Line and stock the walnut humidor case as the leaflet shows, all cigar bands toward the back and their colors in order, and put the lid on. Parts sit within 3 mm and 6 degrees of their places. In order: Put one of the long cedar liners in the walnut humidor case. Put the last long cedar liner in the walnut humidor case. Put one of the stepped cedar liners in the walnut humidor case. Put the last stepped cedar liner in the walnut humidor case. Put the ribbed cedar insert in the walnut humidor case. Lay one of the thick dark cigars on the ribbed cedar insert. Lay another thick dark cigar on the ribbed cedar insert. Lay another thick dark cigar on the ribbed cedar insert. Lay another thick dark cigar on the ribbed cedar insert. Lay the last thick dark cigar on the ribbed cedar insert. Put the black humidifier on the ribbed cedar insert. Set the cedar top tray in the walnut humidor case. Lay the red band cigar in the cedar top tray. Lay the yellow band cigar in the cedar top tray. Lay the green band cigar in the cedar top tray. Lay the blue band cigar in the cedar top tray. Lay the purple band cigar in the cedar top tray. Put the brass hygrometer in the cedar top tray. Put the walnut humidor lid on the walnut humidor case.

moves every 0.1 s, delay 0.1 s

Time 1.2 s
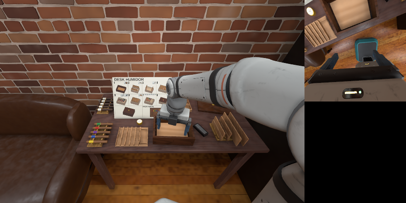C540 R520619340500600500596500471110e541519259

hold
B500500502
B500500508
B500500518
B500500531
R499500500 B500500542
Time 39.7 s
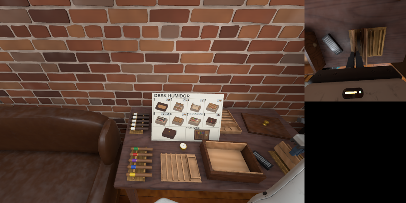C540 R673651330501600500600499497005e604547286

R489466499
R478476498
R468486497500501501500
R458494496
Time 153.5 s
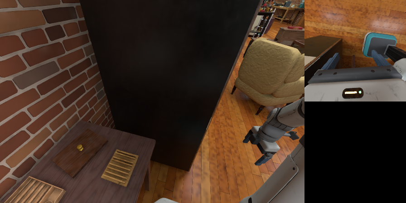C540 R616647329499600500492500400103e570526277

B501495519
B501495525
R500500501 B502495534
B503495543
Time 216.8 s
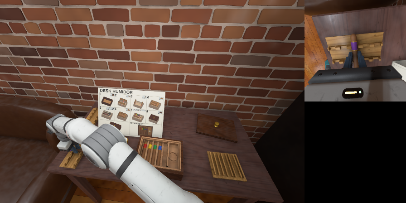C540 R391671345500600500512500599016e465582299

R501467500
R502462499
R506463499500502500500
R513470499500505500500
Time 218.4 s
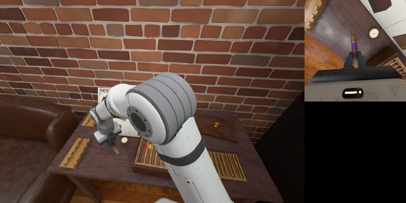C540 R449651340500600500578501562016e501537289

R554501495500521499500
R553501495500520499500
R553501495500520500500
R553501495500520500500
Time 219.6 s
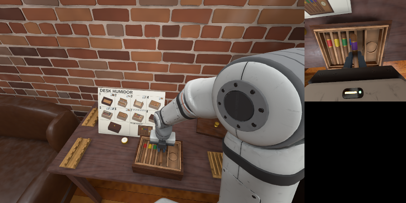C540 R510652335499600500599501485016e532523278

R503500501500501499500
hold
R500500500
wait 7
R501500501
hold
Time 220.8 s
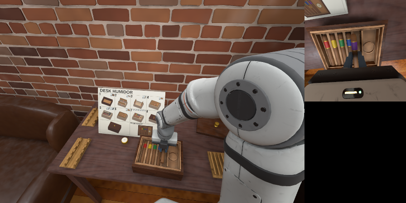C540 R512653335500600500599500484016e533523278

R500499500
hold
R500501500
R501507500
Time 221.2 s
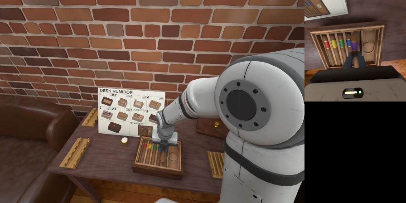C540 R512652335500600500599500484016e533523278

R502512500
R501513500
R501512500
R501510500
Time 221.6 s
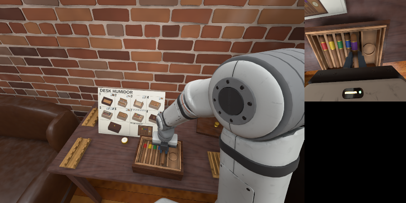C540 R512657335500600500599500484016e532524282

R501507500
R500504500
hold
hold
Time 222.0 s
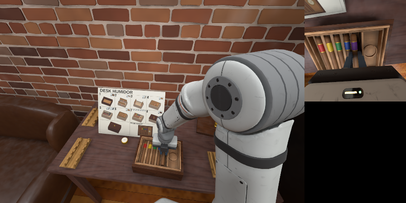C540 R512660335500600500599500484016e531525285

hold
R500499500500501500510
R500499500500501500503
hold
hold
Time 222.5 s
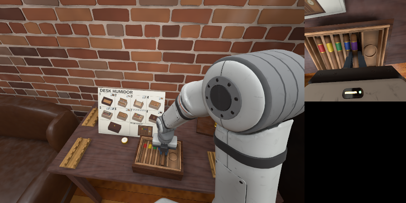C540 R512660335500600500599500483020e531525284

hold
hold
hold
hold
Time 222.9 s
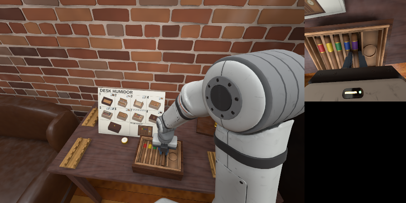C540 R512660335500600500599500483019e531525284

R499500500
R498498500
R497493500
R498487500
R498481501
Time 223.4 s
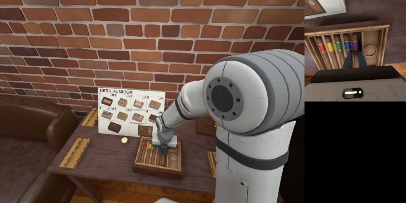C540 R512659335500600500599500483019e531525283

R496479502500503500528
R488485506500509500500
R480493510500516500500
R470499516500523500500
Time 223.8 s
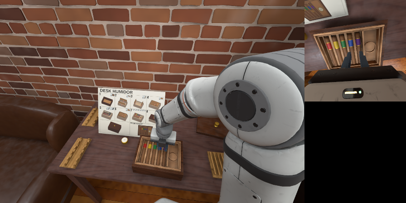C540 R509651336500600500597500477029e532523279

R462502519500529500500
R459503521500532500500
R458502521500533500500
R458502521501533501500
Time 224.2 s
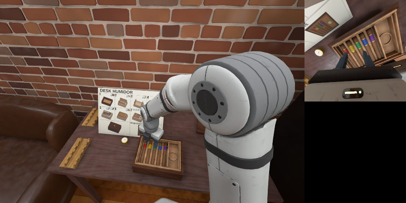C540 R494651344501600499580499440047e525527286

R458502521501533501500
R458503521500533500500
R458503521500533500500
R459503521501533500500
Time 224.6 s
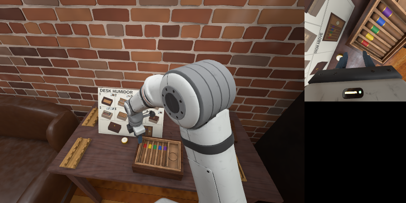C540 R476652353500600499542499409047e515534294

R461505519501532501500
R467512516501526501500
R475519513500520500500
R484522508500512500500
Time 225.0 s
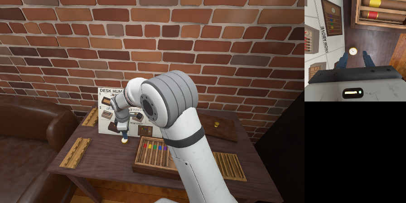C540 R459655361500600500497500400047e505542301

R492521504501506501500
R498515501
R500508500
R500504500500500500500
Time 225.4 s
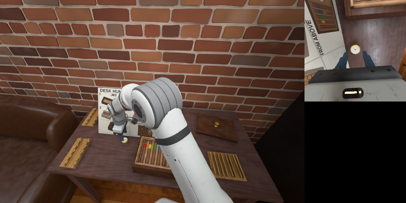C540 R455664364500600500485500401047e500548306

hold
hold
hold
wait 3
R500508500
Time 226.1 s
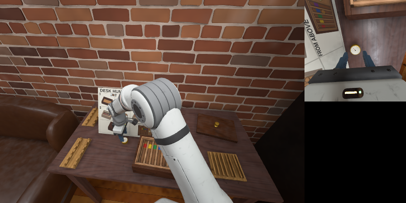C540 R455665364500600500485500401047e500549306

R500516499500501500500
R500519499
R500516500
R500514500
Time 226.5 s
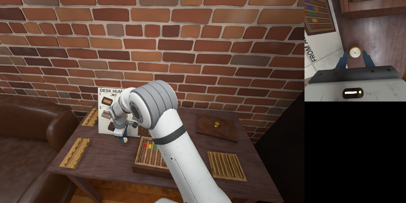C540 R455671363500600500484500401047e499551308

R500512500
R500507500
R500502500
hold
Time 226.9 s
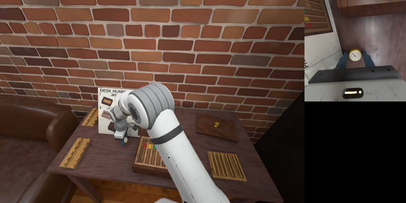C540 R455675363500600500484500401047e497554310

R500499500500500500481
hold
R500500500
hold
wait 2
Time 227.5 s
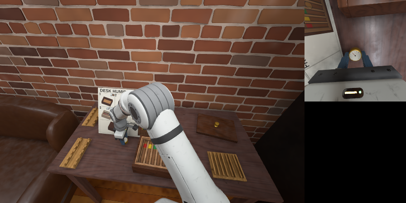C540 R455675364500600500484500401038e497554310

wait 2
R500490500
R500478500
R500464499
R501455499
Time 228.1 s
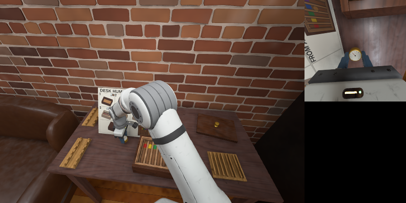C540 R455669363500600500484500401038e498551308

R505456498
R511463496
R521475491
R531485486
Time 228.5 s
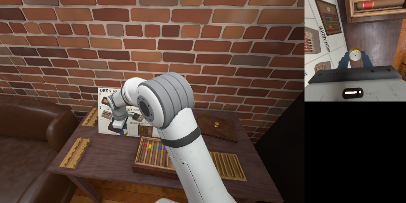C540 R458652362500600500484500401038e504542301

R540494482
R547499480
R550501478
R551502478
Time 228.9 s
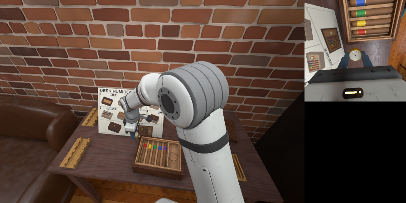C540 R476650354500600500484500401038e515534294

R550502478
R550501478
R551501478
R550501478
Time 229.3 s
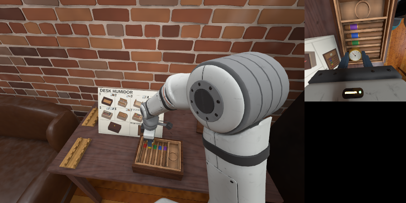C540 R498650345500600500484500401038e526527286

R549502478
R546502480
R537501484500501500500
R526500489
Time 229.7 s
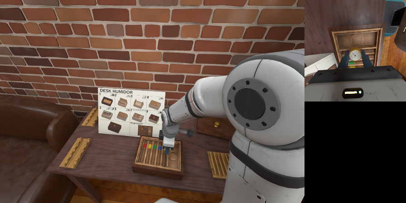C540 R519651336499600500484500401038e535523278

R515500493
R509500497
R504500499
hold
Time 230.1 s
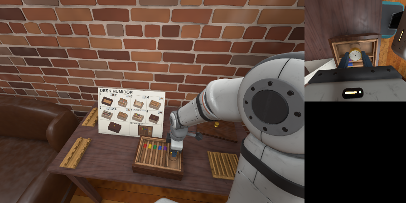C540 R525651333499600500483500401038e538521274

hold
hold
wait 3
R500507499
R499515499500500499500
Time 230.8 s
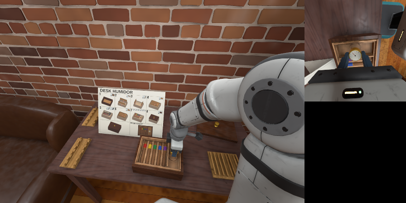C540 R525652333500600500483500401038e538521274

R499519500
R499517500
R500513500
R500509500
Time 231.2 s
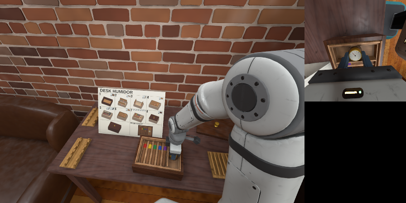C540 R525659333501600500483500401038e537523281

R500507500
R500506500
R500504500
hold
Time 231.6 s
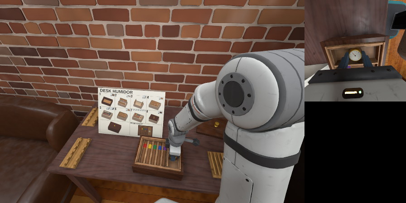C540 R525662333500600500483500401038e536525284

hold
R500500500500500500512
hold
hold
hold
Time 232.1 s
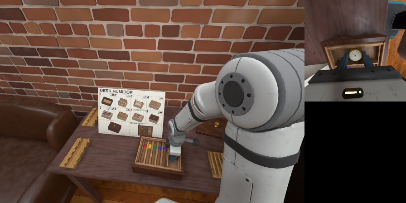C540 R525662333500600500483500401047e536525284

hold
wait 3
R500489500
R501477500
R504473502500498500500
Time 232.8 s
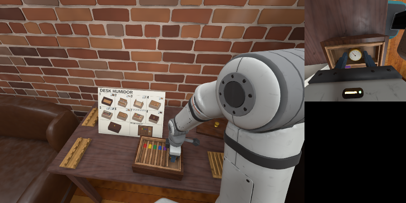C540 R525661333500600500483500401050e536524282

R509476506499496500496
R517485513499492500500
R526494518500487500500
R534499525500483500500
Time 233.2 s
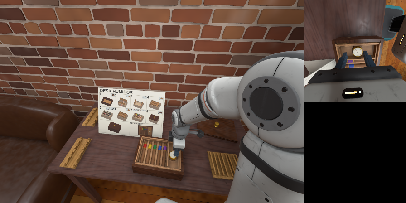C540 R529651336500600500490500400048e539522276

R540501529500480500500
R543502531500479500500
R544502531500479500500
R544502531500479500500
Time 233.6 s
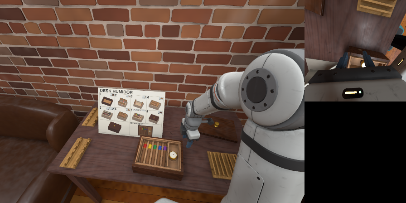C540 R545651348500600500518500402046e545524284

R543502532500478499500
R543502532501478499500
R543502531501479500500
R544502531500479500500
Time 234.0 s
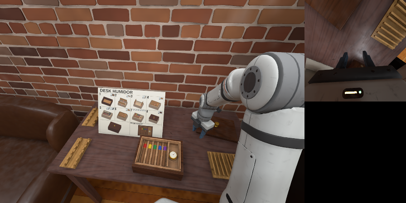C540 R564652361500600500549500413046e553529294

R543502532500479499500
R543502531500479499500
R543501531501479500500
R543502531501478500500
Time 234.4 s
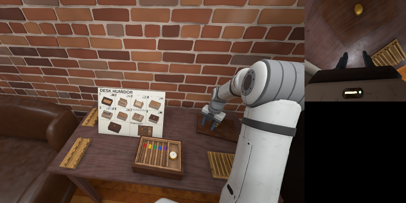C540 R583652375500600499574500433046e562537304

R542502530500479500500
R538502527500481499500
R532504523501485499500
R521508515501490500500
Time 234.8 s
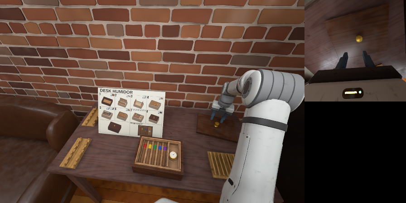C540 R601653388500600499591500458046e571547313

R512512508500494500500
R505511504
R501507501
R500503500
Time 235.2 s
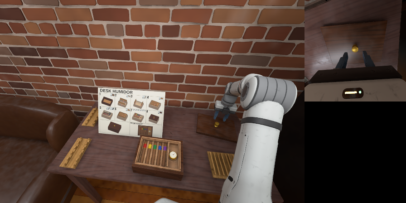C540 R607658392500600500595500468046e575553318

hold
hold
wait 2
R500500500500499500500
hold
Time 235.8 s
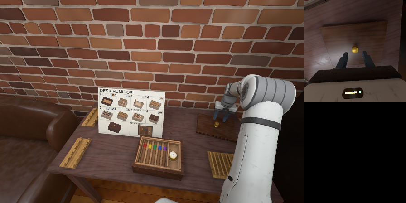C540 R608658392500600500595500468046e576554318

hold
hold
R499509499
R499519499
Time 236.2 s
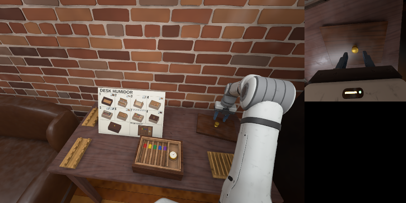C540 R608659393500600500595500469046e576554318

R499523500
R499521500
R500517500
R500513500
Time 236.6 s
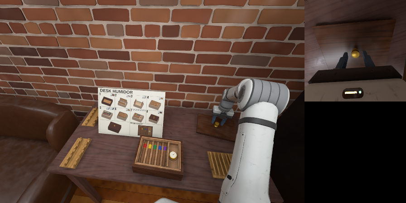C540 R607668392500600500595500469046e577557321

R500508500
hold
hold
R500499500500500500468
hold
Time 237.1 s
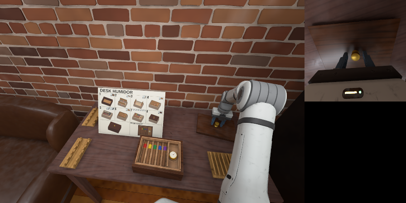C540 R607671392500600500595500469046e577559322

hold
hold
hold
hold
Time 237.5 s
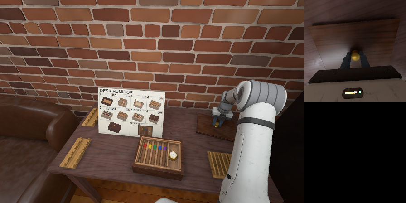C540 R607671392500600500595500469026e577559322

hold
hold
R500489499
R500477499
R500462500
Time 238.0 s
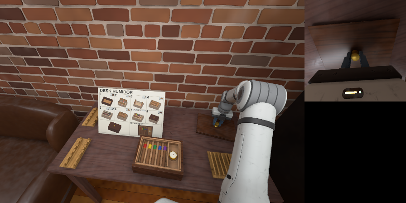C540 R607670392500600499595500469025e577558321

R500452500
R496453497
R490461492
R481474486
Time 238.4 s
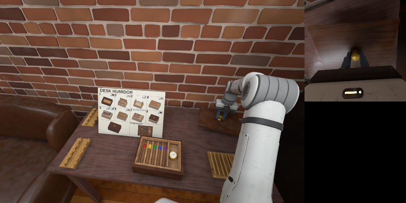C540 R606652392500600500595500469025e574550316

R473484479500499500500
R464492472500498500500
R458497468500498500500
R455500467500498500500
